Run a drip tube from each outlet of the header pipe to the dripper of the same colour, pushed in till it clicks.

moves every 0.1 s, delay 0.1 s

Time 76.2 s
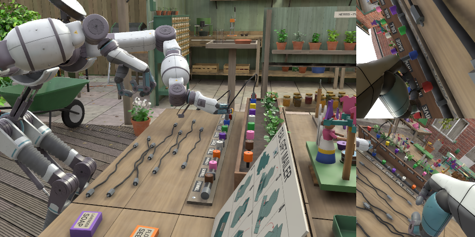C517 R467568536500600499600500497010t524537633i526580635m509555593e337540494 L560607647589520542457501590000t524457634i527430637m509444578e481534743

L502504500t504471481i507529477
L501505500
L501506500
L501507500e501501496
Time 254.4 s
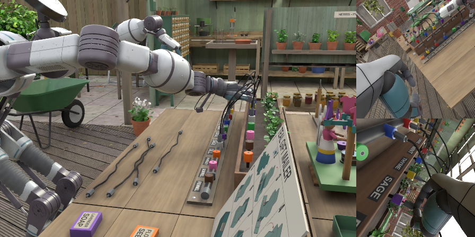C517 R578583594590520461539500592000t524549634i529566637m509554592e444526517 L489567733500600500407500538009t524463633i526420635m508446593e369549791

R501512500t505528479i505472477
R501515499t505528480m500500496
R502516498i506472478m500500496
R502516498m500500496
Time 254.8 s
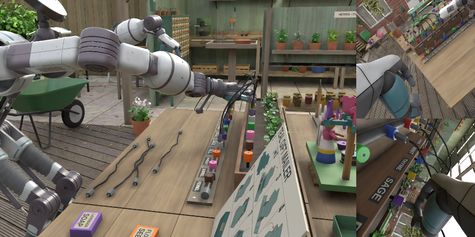C517 R578584594590520462539500592000t523549633i528566636m509554587e444528517 L489567733500600500407500538009t524463633i526420635m508446593e369549791

R502517498m500500496
Rm500500496
Rm500500496
Rm500500497
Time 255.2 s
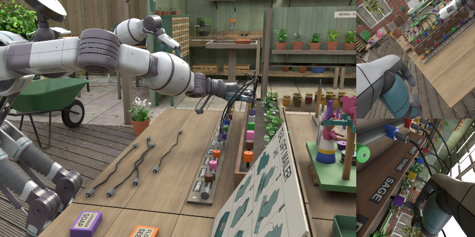C517 R579585594590520462539499592000t523549633i528566636m509554582e444529517 L489567733500600500407500538009t524463633i526420635m508446593e369549791

Rm500501497
hold
R500517498m500501499
hold
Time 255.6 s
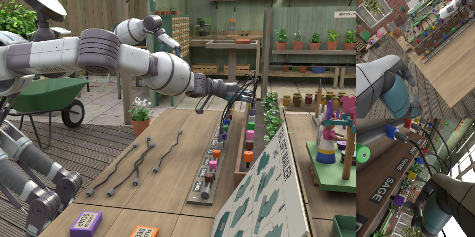C517 R579585594590520462539499592000t523549633i528566636m509555579e444529517 L489567733500600500407500538009t524463633i526420635m508446593e369549791

R500516497
R501514497
R501514497
R500515498
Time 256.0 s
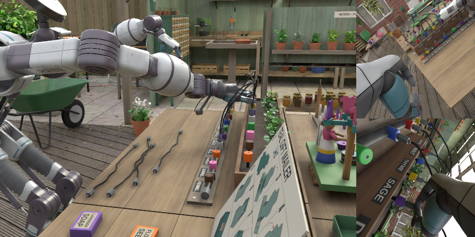C517 R578585594590520462539499592000t523549633i528566636m509555579e444529516 L489567733500600500407500538009t524463633i526420635m508446593e369549791

hold
hold
R501507499i507473478e500497501
R500500499t504519486i504481485m500500503e499493500
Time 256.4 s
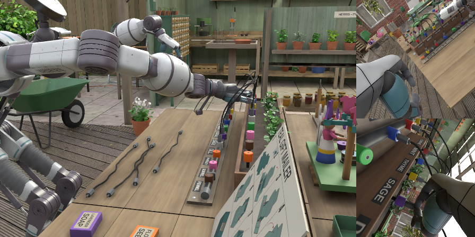C517 R578585594590520462539500592000t523549633i528566636m509555579e444529516 L489567733500600500407500538009t524463633i526420635m508446593e369550791

R500499500t502502495i501499495m500498508e499497499
R499499500t501490499i498512499m500499509e499498499
R492499503t501488501i498514500m500500508e499496499
R483497508t501488502i498514501m500501507e496493495
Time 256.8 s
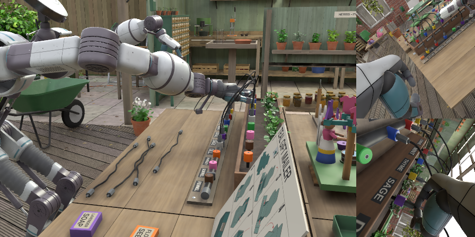C517 R578585594590520461539500592000t524544631i527572634m509554587e444527516 L490567733500600500407500538009t524463633i526420635m508446593e369550790

R468493514t500495501i499505501e493488491
R453491518i500500501e490482488
R444489519500500500500t500501500e488481487
R440488519e489481489
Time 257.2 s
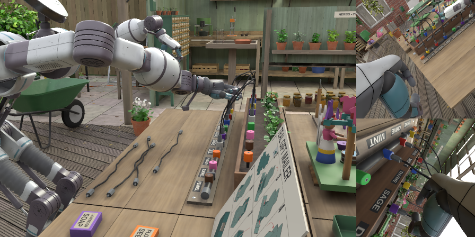C517 R559581601590520462539500592010t524537633i526580636m509555593e440521511 L490567733500600500407500538009t524463633i526420635m508446593e369549791

R440491518501501501500e490481491
R443491516502504504500e492479496
R453489512505510510500e496475505
R461494508509516516500e501477515
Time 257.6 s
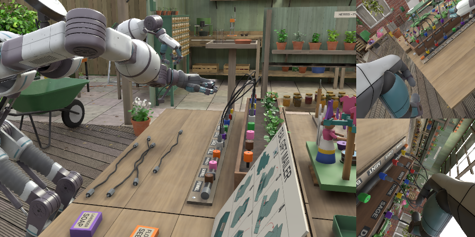C517 R537578606588525460542499591010t524537633i526580636m509555593e437514509 L489567733500600500407500538009t524463633i526420635m508446593e369549791

R470492506512519518500e502478517
R474496504513520519500e502483514
R478496502514520519500
R479497500516520517500
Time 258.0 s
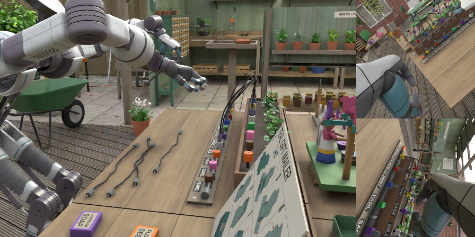C517 R523577607565553446564499577010t524537633i526580636m509555593e437506514 L489567733500600500407500538009t524463633i526420635m508446593e369549791

R481499498518520516500
R483502497518520515500e500506496
R484507497519519513500e500509495
R486511497520519511500
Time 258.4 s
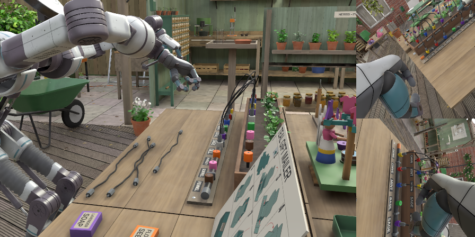C517 R512579606531581450585499552010t524537633i526580636m509555593e437508513 L489567733500600500407500538009t524463633i526420635m508446593e369549791

R488513496520519510500
R490516495521519509500
R492519495521519507500e495526480
R492521495522519505500e494527480
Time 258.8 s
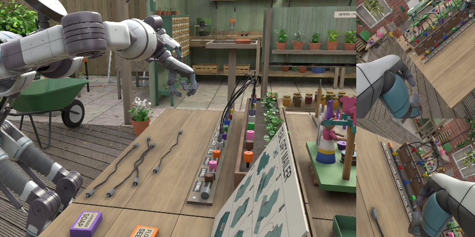C517 R507586605508596472596500526010t524537633i526580636m509555593e436518505 L489567733500600500407500538009t524463633i526420635m508446593e369549791

R492523495522519503500e491531477
R493526495522519502500e489536475
R493529495522518500500e487536476
R493533495521517499500
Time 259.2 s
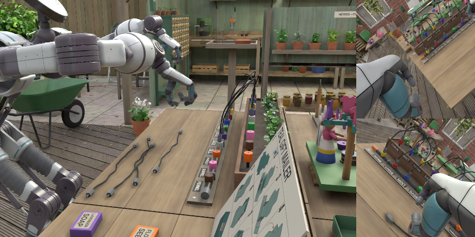C517 R504597605501600504600500498010t524537633i526580636m509555593e432532496 L489567733500600500407500538009t524463633i526420635m508446593e369549791

R493537497516513499500
R495537498509508499500e494531492
R496529500e497519496
R498518500e499511499
